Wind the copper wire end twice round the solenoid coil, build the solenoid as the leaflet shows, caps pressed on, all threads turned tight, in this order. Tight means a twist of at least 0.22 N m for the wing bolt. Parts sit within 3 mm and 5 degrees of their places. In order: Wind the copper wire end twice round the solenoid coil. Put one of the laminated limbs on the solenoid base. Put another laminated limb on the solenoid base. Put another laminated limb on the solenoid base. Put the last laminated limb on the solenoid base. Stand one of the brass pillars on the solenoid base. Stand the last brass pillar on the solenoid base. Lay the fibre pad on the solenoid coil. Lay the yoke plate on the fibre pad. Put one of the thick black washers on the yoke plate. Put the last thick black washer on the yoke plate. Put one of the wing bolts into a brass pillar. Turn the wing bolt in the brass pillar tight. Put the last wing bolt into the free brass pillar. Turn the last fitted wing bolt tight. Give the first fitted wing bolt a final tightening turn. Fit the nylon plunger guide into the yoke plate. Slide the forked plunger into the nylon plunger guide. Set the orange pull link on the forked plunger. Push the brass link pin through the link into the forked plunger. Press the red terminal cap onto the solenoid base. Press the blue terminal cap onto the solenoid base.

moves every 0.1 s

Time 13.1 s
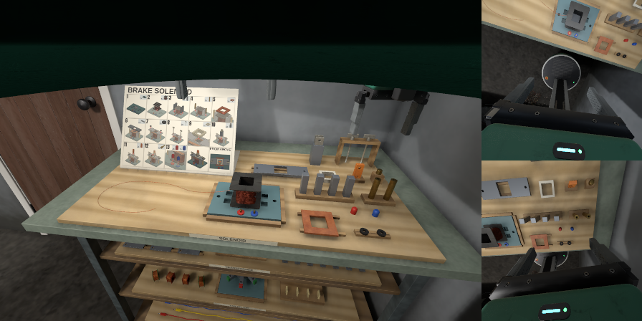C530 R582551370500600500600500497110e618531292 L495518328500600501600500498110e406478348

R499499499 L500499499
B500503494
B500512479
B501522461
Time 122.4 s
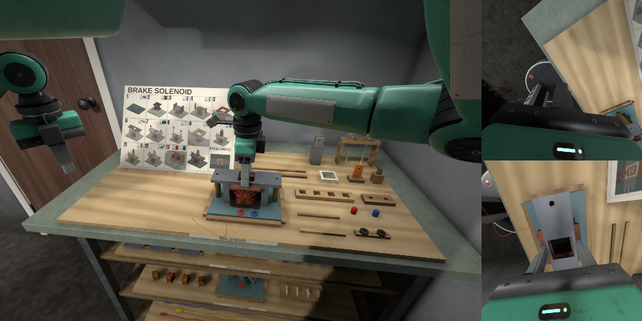C530 R505586375501600500514500599060e576521316 L399569359500600501575499566000e327526301

hold
hold
hold
R501499499
R501491499
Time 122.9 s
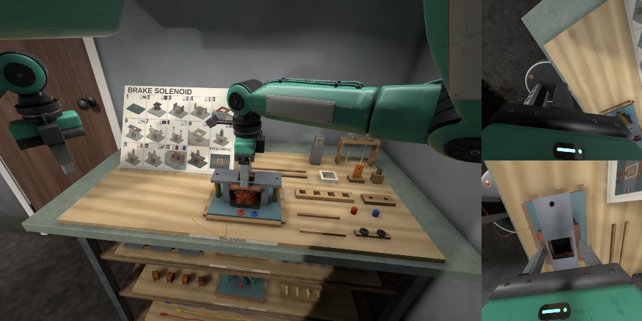C530 R505586375501600500514500599068e576521316 L399569359500600501575499566000e327526301

R503483497500500500496
R515484492
R529490486500500500496
R539499481
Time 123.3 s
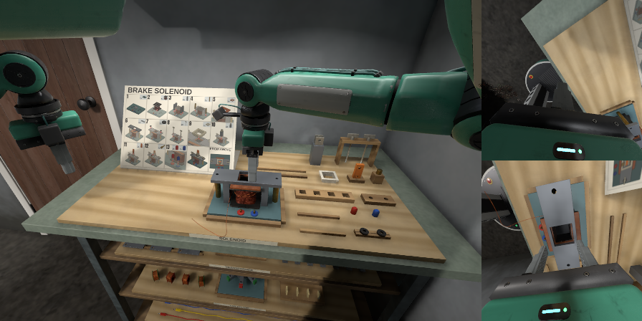C530 R511580372501600500514500599060e582516313 L399569360500600501575499566000e327526301

R545505480500500500495
R545508479
R544508480500500500495
R544508480
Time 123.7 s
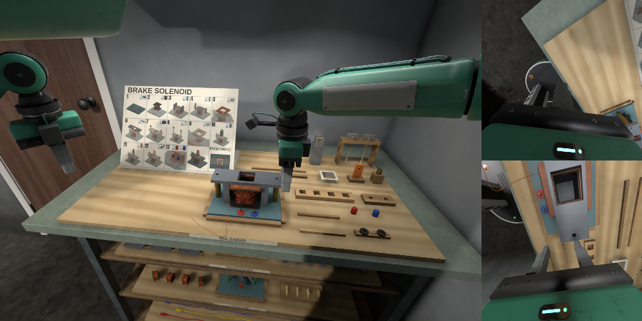C530 R531583364501600500514500599050e596503302 L399569359500600501575499566000e327526301

R544508480500500500495
R544507480
R544507480500500500496
R544508480
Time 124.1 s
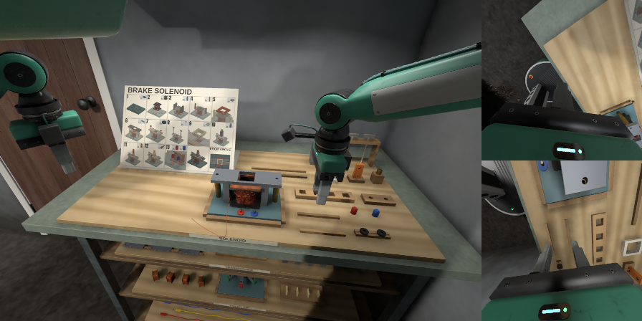C530 R551587356500600500514500599041e605488294 L399569359500600501575499566000e327526301

R544508480500499500495
R544508479
R542509480
R531517485
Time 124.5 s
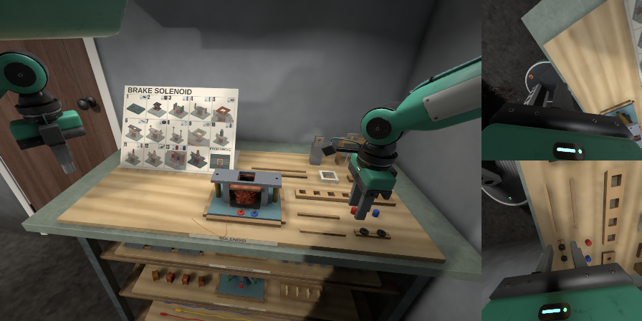C530 R571591347500600500513500599036e610474290 L399569359500600501575499566000e327526301

R518525491
R507522495
R502514498
R499505499
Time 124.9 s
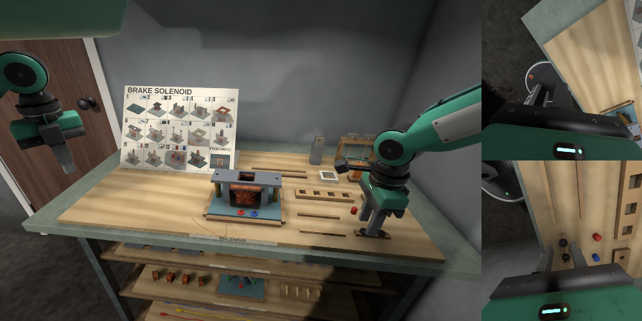C530 R577600345500600500513500599036e609478289 L399569360500600501575499566000e327526301

R498500499
hold
hold
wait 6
R499499500
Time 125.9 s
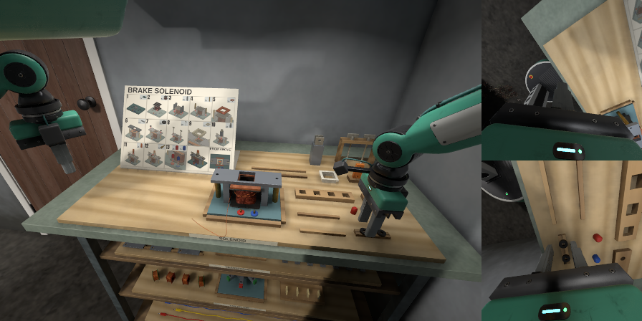C530 R576601345500600500513500599036e609479289 L399569359500600501575499566000e327526301

hold
R499499499
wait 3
R500503500
R501508501
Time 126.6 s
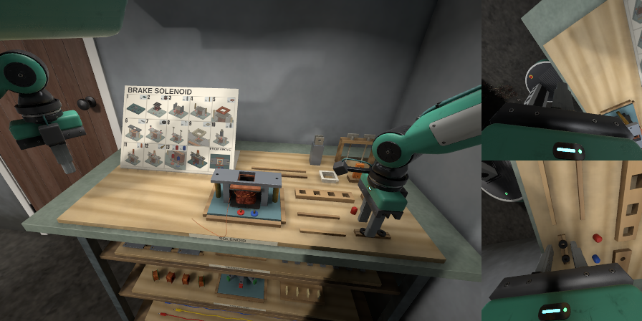C530 R576601345500600500513500599036e608479289 L399569359500600501575499566000e327526301

R500509501
R500507500
R499504499
R499500499
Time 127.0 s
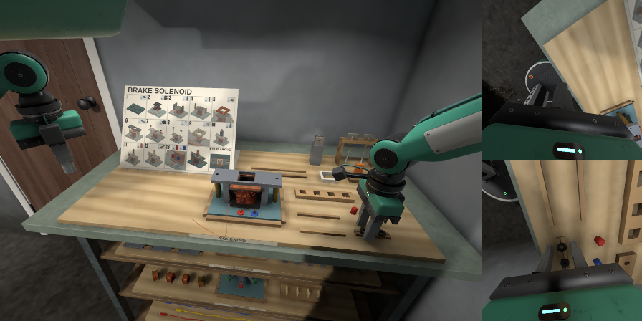C530 R577605346500600500513500599036e607483289 L399569359500600501575499566000e327526301

hold
R499499499500500500464
R499499499
hold
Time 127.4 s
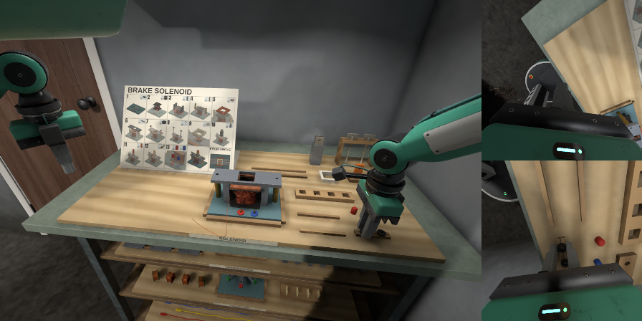C530 R577605346500600500513500599019e607483289 L399569359500600501575499566000e327526301

hold
R499497499
R499488499
R496478500
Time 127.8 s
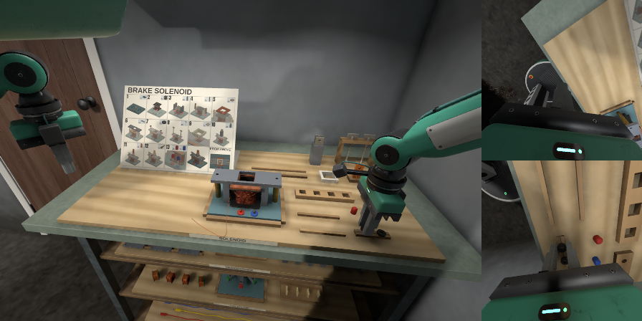C530 R577602346500600500513500599019e608481289 L399569359500600501575499566000e327527301

R486468504
R473464508
R461471513
R452481517
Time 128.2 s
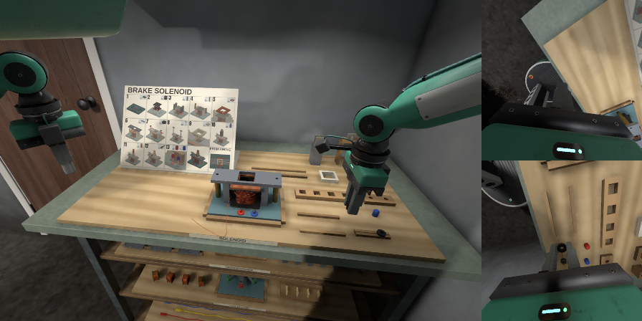C530 R563589350500600500513500599019e609477291 L399569359500600501575499566000e327526301

R448487518
R449489517
R449489517
R449489517
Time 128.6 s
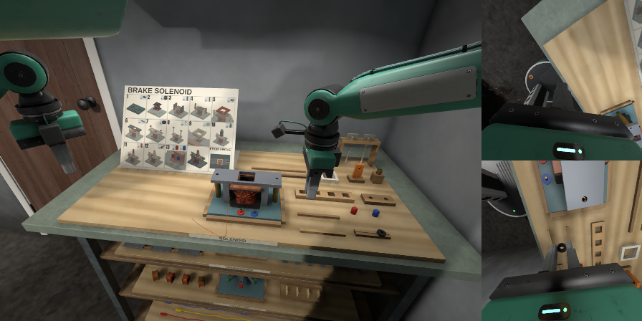C530 R540584358500600500513500599019e602493296 L399569359500600501575499566000e327527301

R449489517
R449489517
R448488518
R449488518
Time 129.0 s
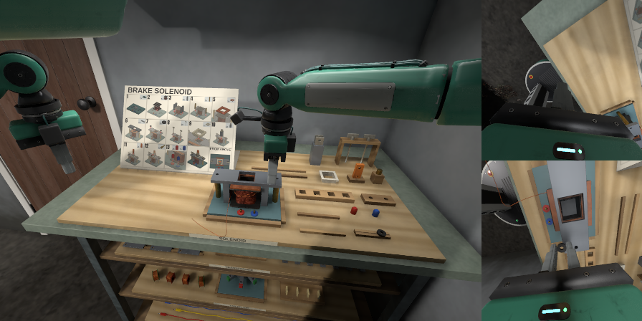C530 R517579366500600500513500599019e590510306 L399569359500600501575499566000e327527301

R450489517
R449489517501501500500
R449489517
R451491516
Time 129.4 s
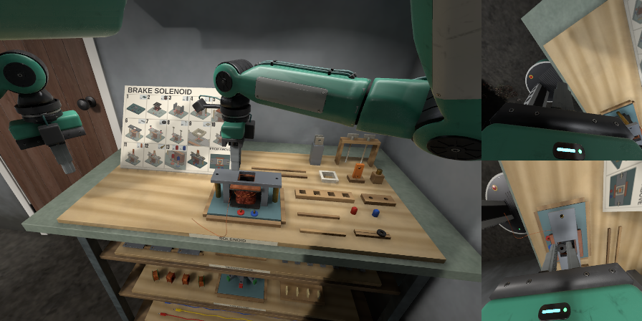C530 R495575374500600500514500599019e573522319 L399569359500600501575499566000e327526301

R460502513
R470512510
R484516505500500500500
R496514501
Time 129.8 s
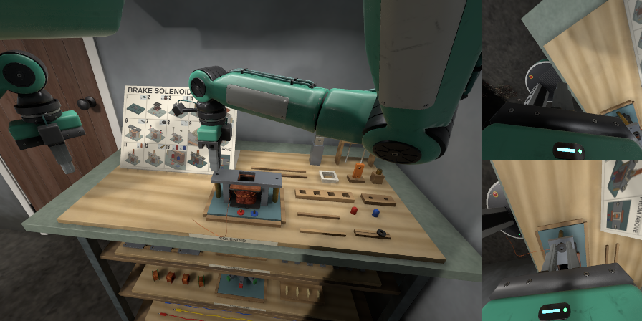C530 R484580378501600500514500599019e560528326 L399569360500600501575499566000e327526301

R501508498
hold
hold
hold
hold
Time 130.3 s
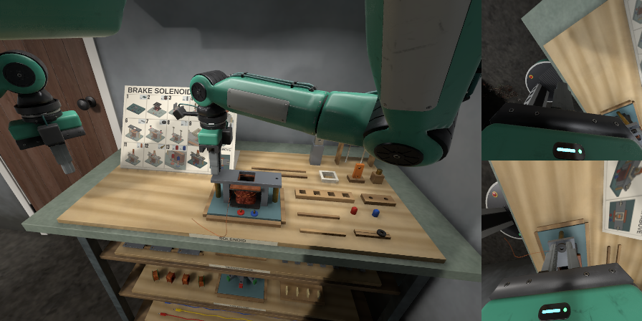C530 R484581378501600500514500599019e560528325 L399569359500600501575499566000e327526301

hold
R501499499
R502499499
hold
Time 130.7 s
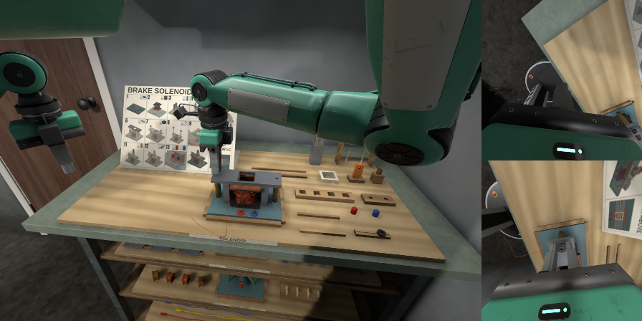C530 R484581378501600500514500599019e561528325 L399569359500600501575499566000e327526301

hold
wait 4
R500503498
R499506498
R499505498
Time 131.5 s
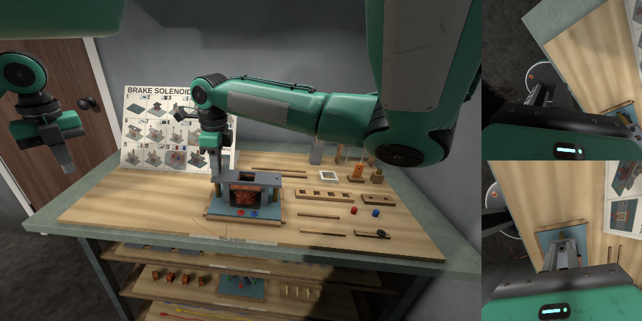C530 R484583378501600500514500599019e560528325 L399569359500600501575499566000e327526301

R500503499
R501502499
hold
hold
R501500499500500500511
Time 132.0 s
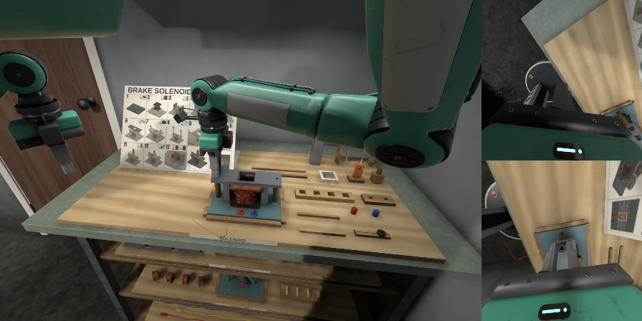C530 R484584378500600500514500599019e560529324 L399569359500600501575499566000e327526301

hold
hold
hold
R500494499
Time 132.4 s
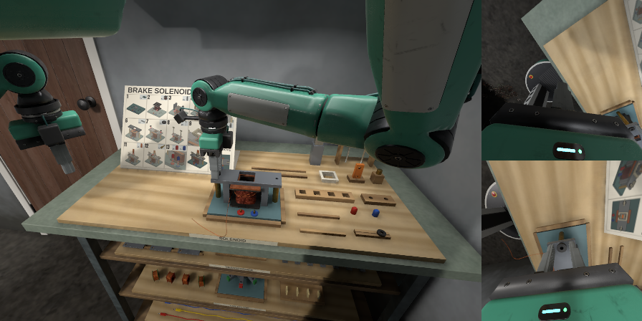C530 R484584378500600500514500599030e560529324 L399569359500600501575499566000e327526301

R501485499
R510480496
R526481490
R539489485
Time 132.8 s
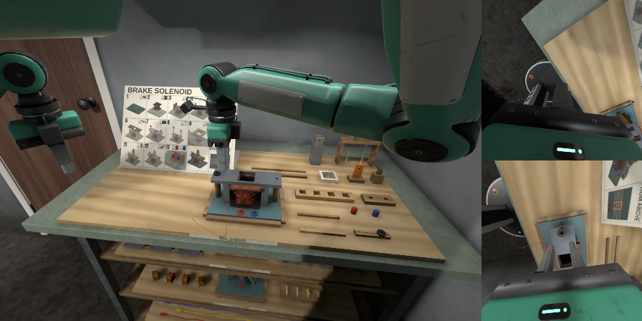C530 R492576375501600500514500599030e566525323 L399569360500600501575499566000e327526301

R546500483
R549507482
R550508482
R549508482500499500503
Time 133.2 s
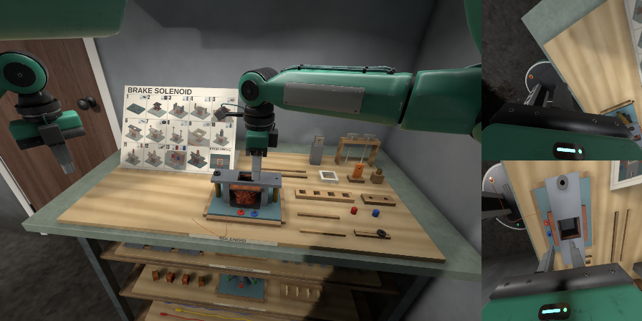C530 R514579368500600500514500599030e583516311 L399569359500600501575499566000e327526301

R549508482
R549509481
R549508482
R548508482
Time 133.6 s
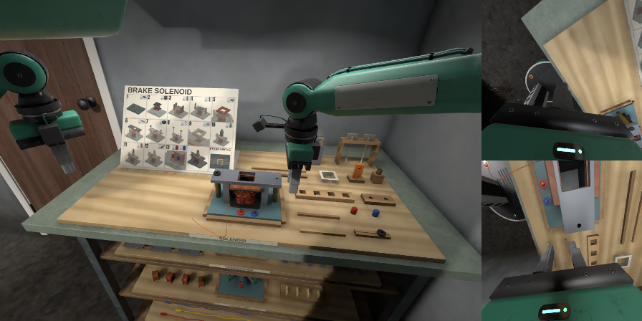C530 R536583361500600500513499599033e598501300 L399569359500600501575499566000e327526301

R549508482
R549508482
R549508482
R548508482
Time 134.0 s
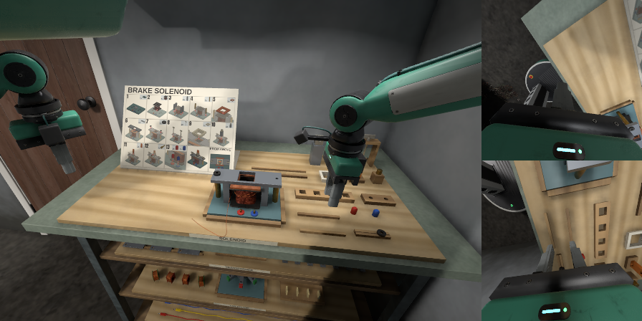C530 R558587353500600501513499599033e607484293 L399569359500600501575499566000e327526301

R548508482
R548508482
R548507482
R542512484
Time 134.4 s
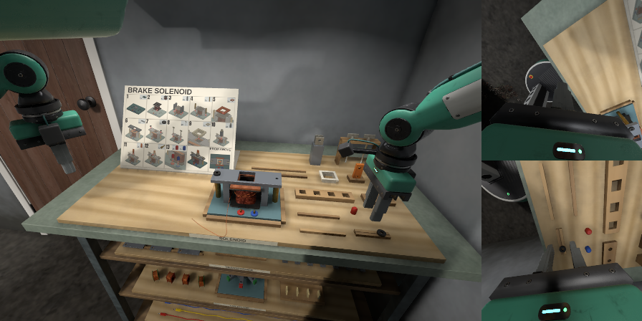C530 R580591346500600501513499599033e611470290 L399569359500600501575499566000e327526301

R530521488
R517524492
R506519497499500500500
R500510499
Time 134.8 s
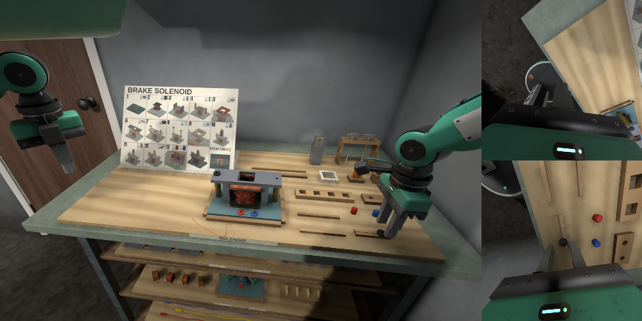C530 R587600344500600500513500599033e610473289 L399569359500600501575499566000e327526301

R498503499
hold
hold
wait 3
R498498500
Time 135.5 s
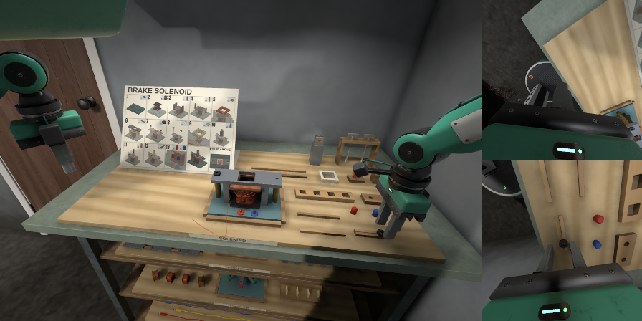C530 R587601344500600500513500599033e610474289 L399569359500600501575499566000e327526301

hold
hold
hold
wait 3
R500504501501500500500
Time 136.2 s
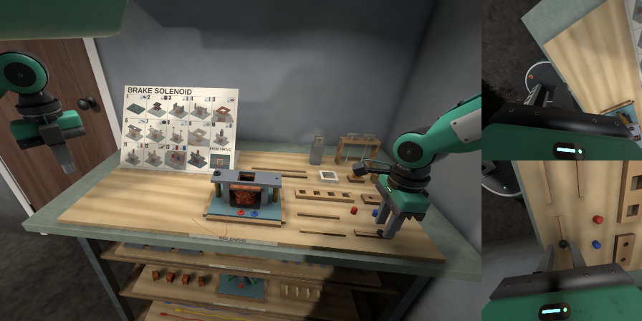C530 R586601344500600500513500599033e610474289 L399569359500600501575499566000e327526301

R501508502
R500509501
R499507500
R499503499
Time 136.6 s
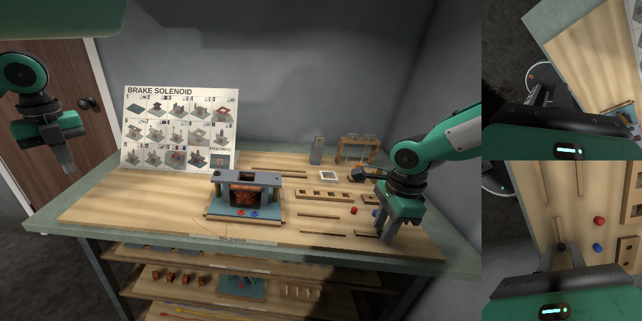C530 R587605345500600500513500599033e609478289 L399569359500600501575499566000e327526301

hold
hold
R499499499501500500467
hold
hold
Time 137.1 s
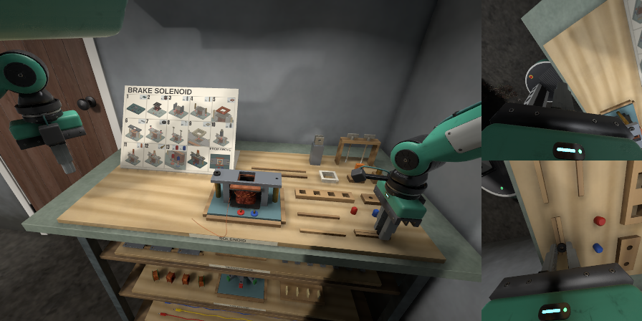C530 R587605345500600501513499599019e609478289 L399569359500600501575499566000e327526301

hold
R499497499
R499488499
R495479501
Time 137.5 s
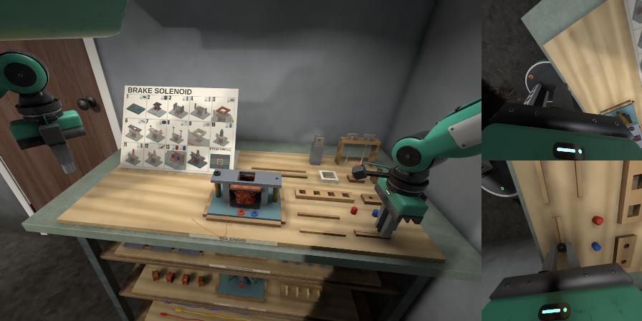C530 R587602345500600501513499599019e609476289 L399569359500600501575499566000e327526301

R480476508
R464477515
R455479520
R452482521
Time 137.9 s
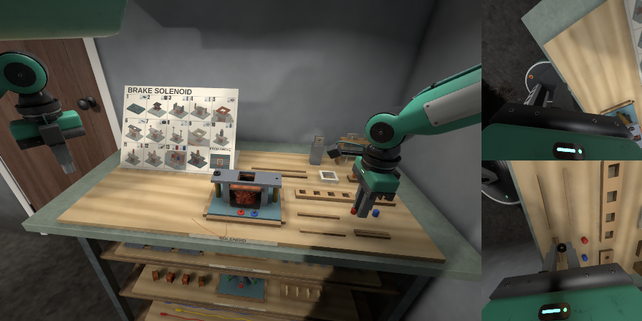C530 R570592352500600501513499599019e609477291 L399569359500600501575499566000e327526301

R452484521
R452484521
R451483521500501500500
R451483521
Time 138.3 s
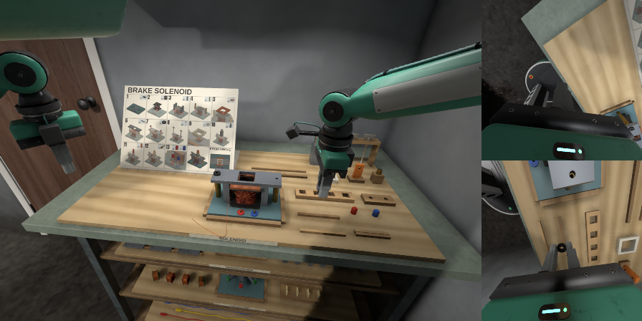C530 R549585361500600501514499599019e604490295 L399569359500600501575499566000e327526301

R452483521
R453484520
R455486519e475534522
R460490517
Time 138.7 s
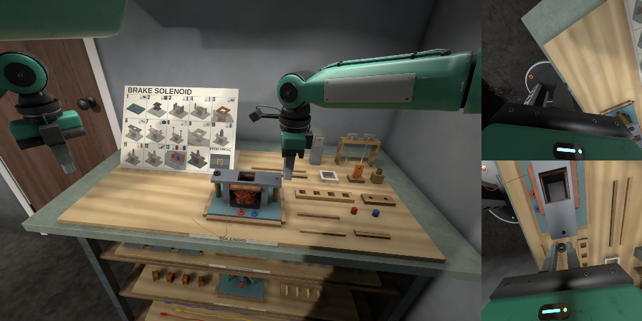C530 R529579370500600501514499599019e595504304 L399569360500600501575499566000e327527301

R476500510
R492508502
R500507499
hold
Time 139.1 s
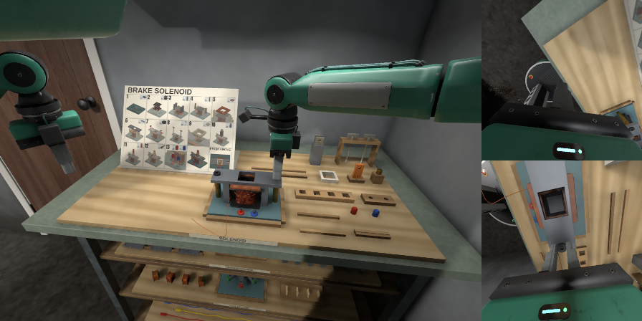C530 R525581372500600501514499599019e590510307 L399569359500600501575499566000e327527301

hold
R499499499
R499499499
hold
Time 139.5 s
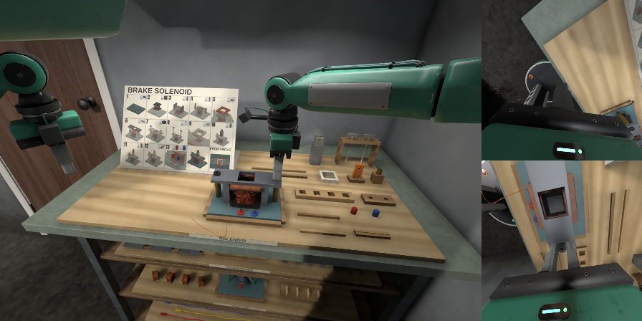C530 R525581372500600501514499599019e590510307 L399569359500600501575499566000e327527301

hold
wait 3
R500502500
R501504500500499500500
R501505499
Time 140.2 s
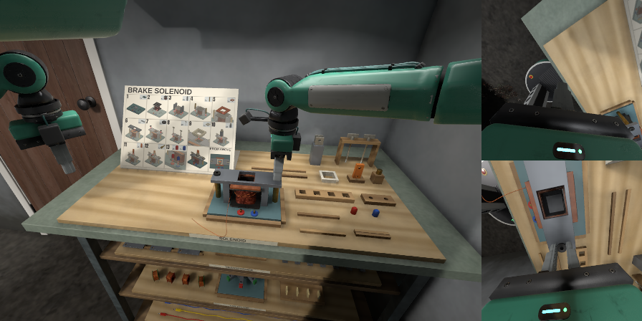C530 R525583372500600501513499599019e590510307 L399569359500600501575499566000e327527301

R500504499
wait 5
R499500499
hold
hold
R500500498500500500511
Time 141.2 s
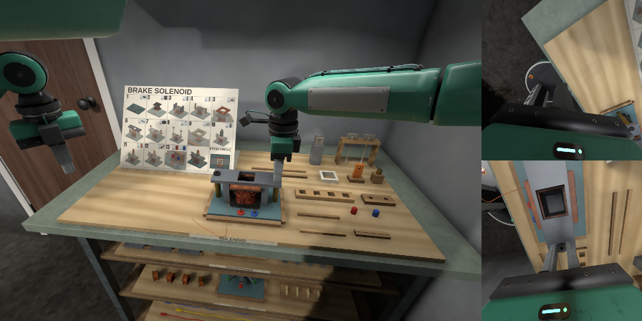C530 R525584372500600501513499599019e589510307 L399569359500600501575499566000e327527301

hold
hold
hold
R500499499
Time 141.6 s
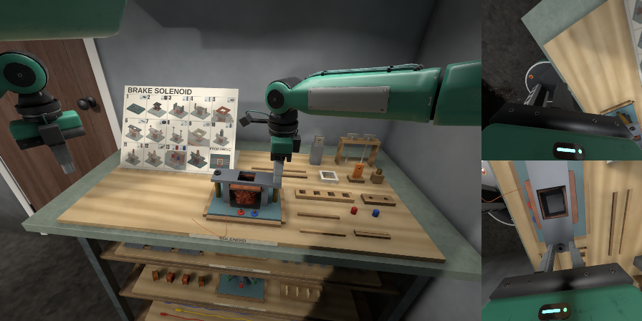C530 R525584372500600501513499599030e589510307 L399569359500600501575499566000e327527301

R501490499
R504481502
R519481511
R534486520
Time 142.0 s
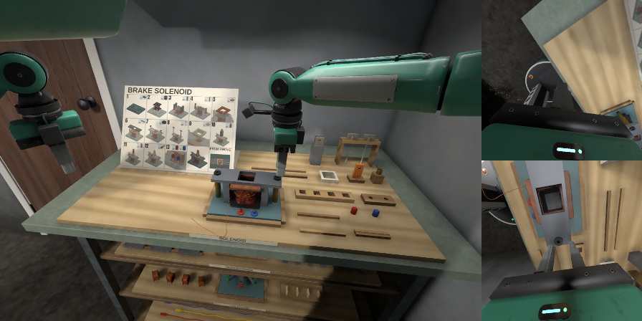C530 R529578375500600501513499599030e592507308 L399569359500600501575499566000e327527301

R543491525
R545494528
R546495528500500499500
R546495527501500499497
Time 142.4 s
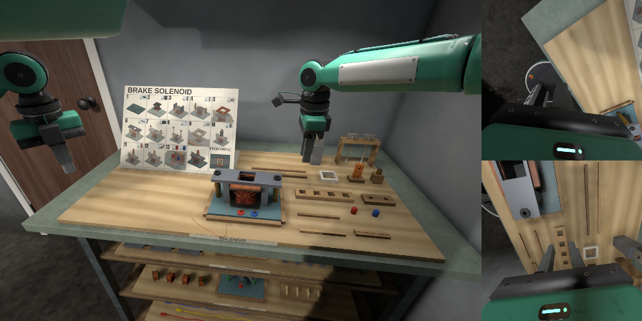C530 R549575387500600500513500599030e596500309 L399569359500600501575499566000e327527301

R545495526
R545495527
R545495528
R545495527
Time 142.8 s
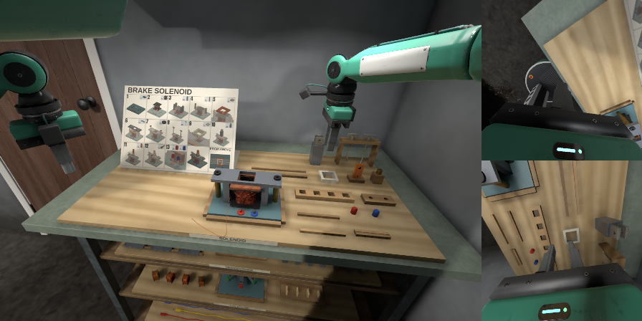C530 R569573400500600501513499599027e597496313 L399569359500600501575499566000e327527301

R545495527
R545495527
R545495527500500499500
R544494527500500499497
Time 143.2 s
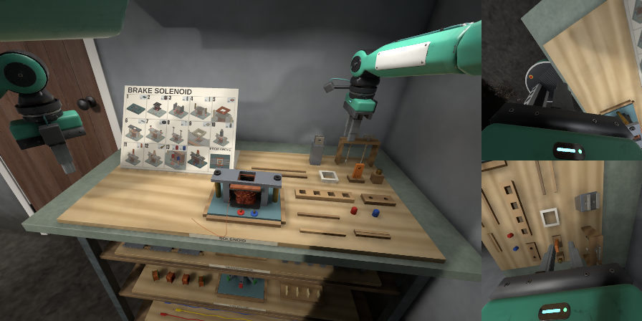C530 R589572412500600501513499599027e594496321 L399569359500600501575499566000e327527301

R544494528
R545494527
R542496526
R536499522
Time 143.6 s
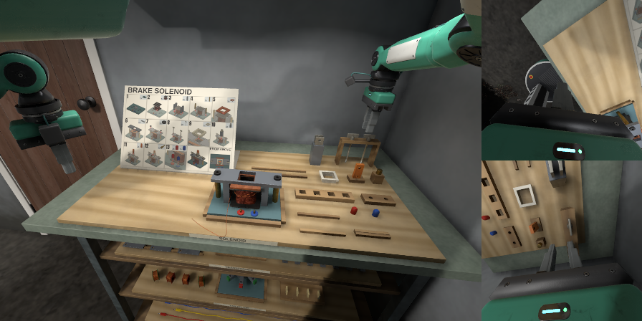C530 R609570425499600500513500599024e586495336 L399569359500600501575499566000e327527301

R520504512
R506508503
R500506499
R499501498
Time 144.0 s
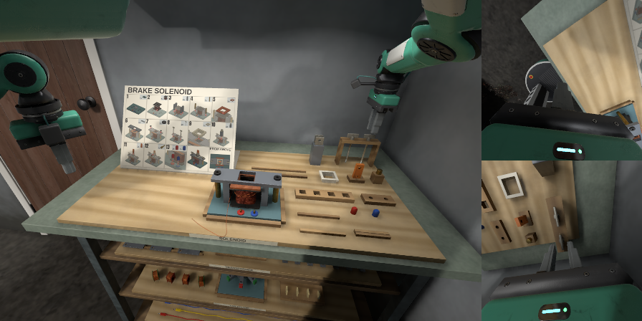C530 R615573428500600500513500599024e581494344 L399569360500600501575499566000e327527301

hold
hold
hold
hold
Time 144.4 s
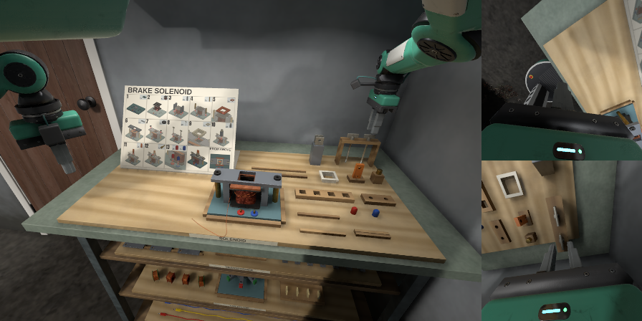C530 R615573428500600501513499599024e581494344 L399569359500600501575499566000e327527301

R498498499
R497497498
hold
hold
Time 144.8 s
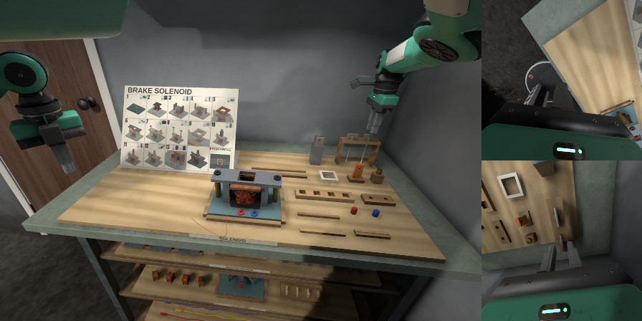C530 R614573428500600501513499599024e581494343 L399569359500600501575499566000e327527301

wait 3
R499498499
hold
hold
R498504499
R497509499
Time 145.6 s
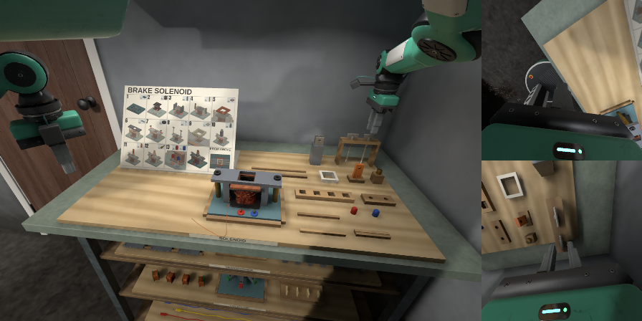C530 R614573428500600501513499599024e580494344 L399569359500600501575499566000e327527301

R497509499
R498507499
R499503498
hold
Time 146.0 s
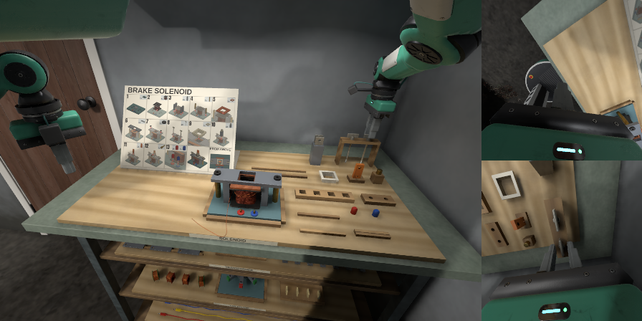C530 R614578429500600501513499599024e578495346 L399569360500600501575499566000e327527301

R499498498500500500476
hold
hold
hold
